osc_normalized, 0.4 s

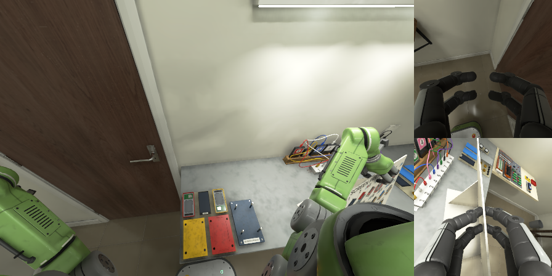R 294 -718 321, -22 -71 -67, -86 -19 48, 0, tips 18 -5 145, 18 7 146, -18 7 145, -18 -5 146. L 361 590 330, 16 62 -77, 97 -26 -1, 20, tips 18 18 130, 18 -18 130, -18 -18 131, -18 18 131. Base. Camera 114 -14 801, 71 -11 -69, -15 -99 0

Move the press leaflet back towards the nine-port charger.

[0.015, -0.044, -0.010, 0.001, -0.003, -0.049, 1.00, 0.000, 0.000, 0.000, 0.000, 0.000, 0.000, 0.000, 0.000, 0.000, 0.000, 0.000, 0.000, 0.000, 0.002, -0.001, 0.000, 0.000, 0.000, 0.68, 0.000, 0.000, 0.000, 0.000, 0.000, 0.000, 0.000, 0.000, 0.000, 0.000, 0.000, 0.000, 0.000, 0.000, 0.000]
